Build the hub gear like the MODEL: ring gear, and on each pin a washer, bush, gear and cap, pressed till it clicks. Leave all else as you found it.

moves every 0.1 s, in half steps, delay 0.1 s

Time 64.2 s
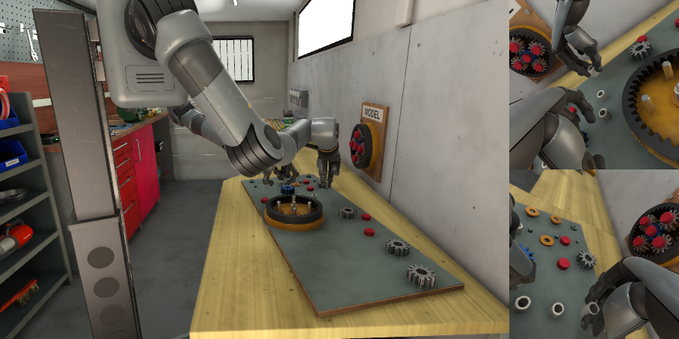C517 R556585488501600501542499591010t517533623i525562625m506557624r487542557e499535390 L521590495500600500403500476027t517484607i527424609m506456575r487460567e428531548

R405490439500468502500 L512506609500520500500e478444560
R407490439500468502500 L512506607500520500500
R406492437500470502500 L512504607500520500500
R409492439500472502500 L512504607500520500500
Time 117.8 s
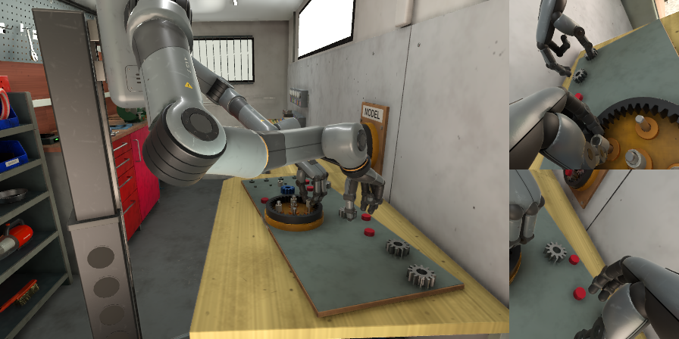C517 R565581422501600500578499563053t517512624i527582625m506582625r487540566e477523350 L540590459500600500431500572010t517468623i525440625m506445624r486458557e467513540

hold
Lt500492497i500506498m500504498
Lt499500500i500501500m500501500
Lt500501500i500499500m500499500
Lt500501500i500498500m500498500
Lt500501500i500497500m500498500
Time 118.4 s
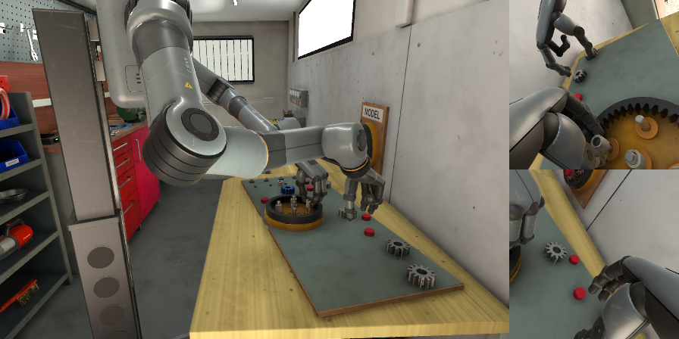C517 R565581422501600500578499563053t517512624i527582625m506582625r487540566e477523350 L540590459500600500431500572013t516471623i525439625m506444625r486458557e467513540

Lt500502500i500497500m500497500
Lt500503500i500496500m500496500
Lt500502500i500498500m500495500r500501501
Lt501500500m500494500r500501505
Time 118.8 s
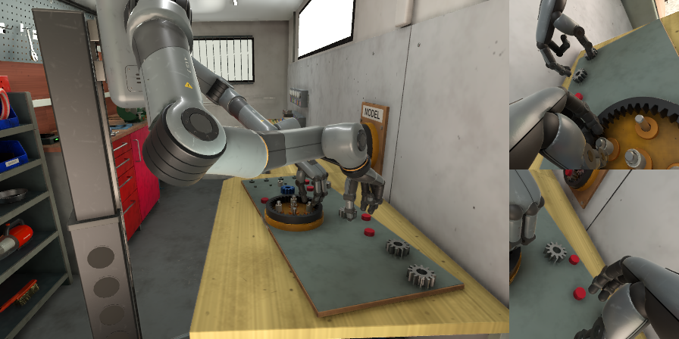C517 R565581422501600500578499563053t517512624i527582625m506582625r487540566e477523350 L540590459500600500431500572018t516472623i525435625m506441624r486458557e467513540

Lm500495500r500502506
Lt500499500r500502506
Lr500501505
hold
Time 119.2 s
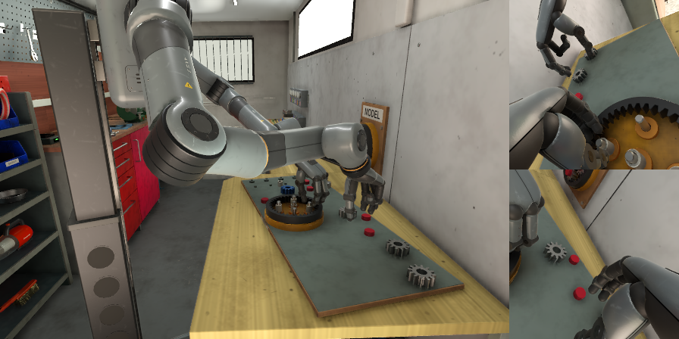C517 R565581422501600500578499563053t517512624i527582625m506582625r487540566e477523350 L540590459500600500431500572022t517473623i525434625m506435624r487460563e467513540

hold
L500486502t500506500i501494500m500494500
L497474508t500511500i501488500m500488500r500500501
L491472533t500515500i501485500m500485500
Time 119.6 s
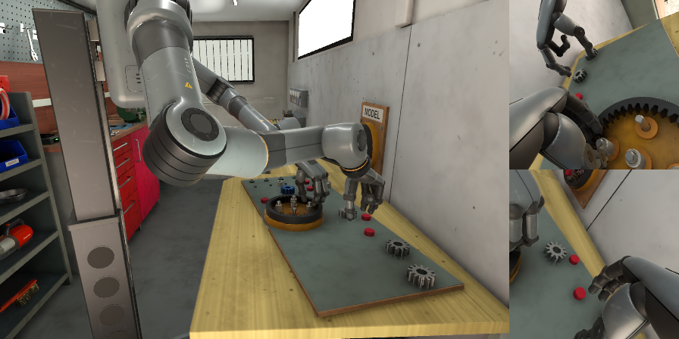C517 R565581422501600500578499563053t517512624i527582625m506582625r487540566e477523350 L540589459500600500431500572024t517473623i525433625m506433624r487460566e467512540

L486480561
L481494582e468470558
L477504596e464468560
L476510600e460468557
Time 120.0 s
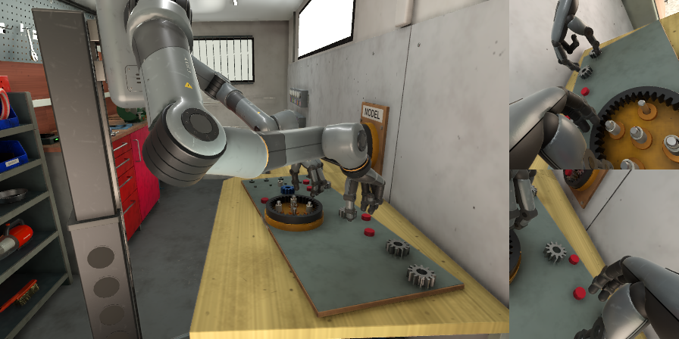C517 R565581422501600500578499563053t517512624i527582625m506582625r487540566e477523350 L538585470500600500431500572053t517487623i527419625m506418625r487460567e463508550

L474510599e459466553
L476510600500500500500e461462547
L476510600e466458542
L475510597e469454536
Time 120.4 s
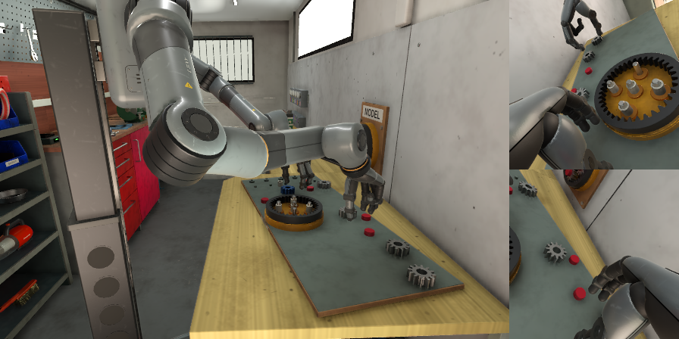C517 R565581422501600500578499563053t517512624i527582625m506582625r487540566e477523350 L532587492501600500431501572054t516488623i527419625m506418625r487460567e454500562

L475510597
L476510600
L477510598
L480510588
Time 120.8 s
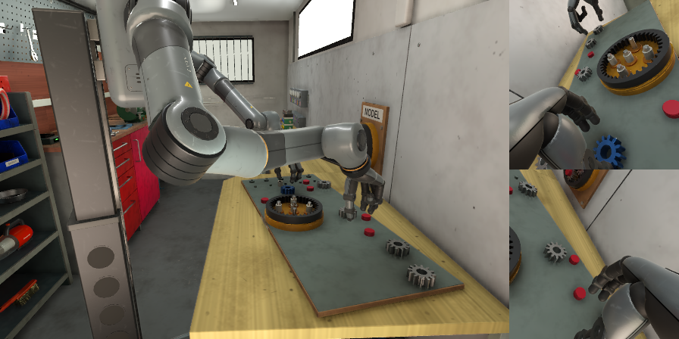C517 R565581422501600500578499563053t517512624i527582625m506582625r487540566e477523350 L527590514501600500431501572054t516488623i527419625m506418625r487460567e448490569

L484512573
L490518545
L493524519
L497516504
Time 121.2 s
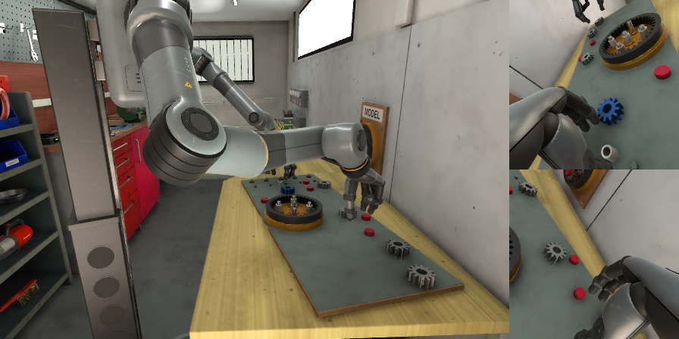C517 R565581422501600500578499563053t517512624i527582625m506582625r487540566e477523350 L524592529501600500431501572054t516488623i527419625m506418625r487460567e445486571

hold
L500500500
hold
Lt500496500i500503500m500503500
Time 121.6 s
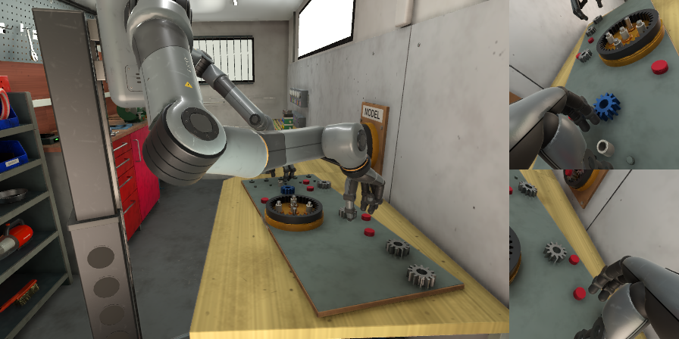C517 R565581422501600500578499563053t517512624i527582625m506582625r487540566e477523350 L523594529500600500431500572054t516488623i527419625m506418625r487460567e445487570

L500504502t500494500i500505500m500505500
L501508504m500505500
L502510502t500496500i500505500m500505500
L500508500t500496500i500505500m500505500
